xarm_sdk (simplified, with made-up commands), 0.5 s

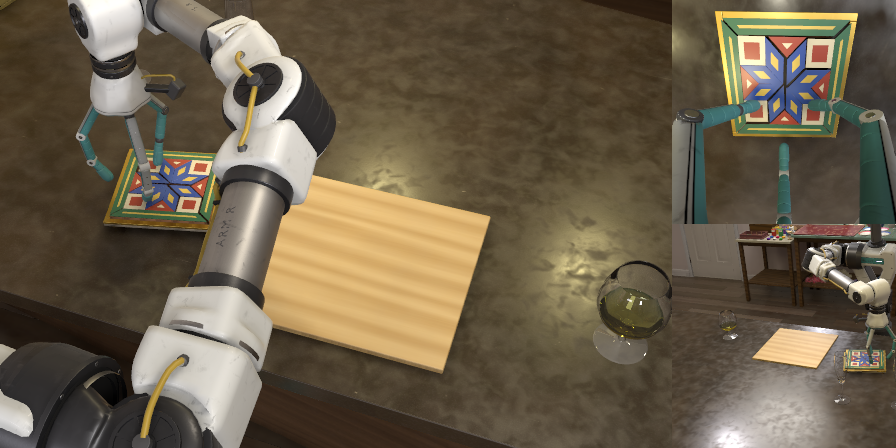R 592 186 857, 0 0 -100, -98 18 0, 75, tips 0 -44 199, 38 22 200, -38 22 200. Base. Camera -238 -502 1820, 64 28 -72, 40 -92 0
arm.set_servo_cartesian([591.6, 186.3, 857.3, -179.9, 0.1, -100.4])
arm.set_gripper_position(365)
arm.move_thumb(0.0, -43.9, 199.5)
arm.move_index(38.1, 22.2, 199.9)
arm.move_middle(-38.1, 21.9, 199.9)
base.move(0.0, 0.0, 0.0)

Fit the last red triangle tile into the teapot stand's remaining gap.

arm.set_servo_cartesian([591.8, 184.2, 904.3, -179.9, 0.1, -100.4])
arm.set_gripper_position(368)
arm.move_thumb(0.0, -44.3, 199.5)
arm.move_index(38.4, 22.5, 199.9)
arm.move_middle(-38.4, 22.2, 200.0)
base.move(-0.1, 0.0, 0.0)
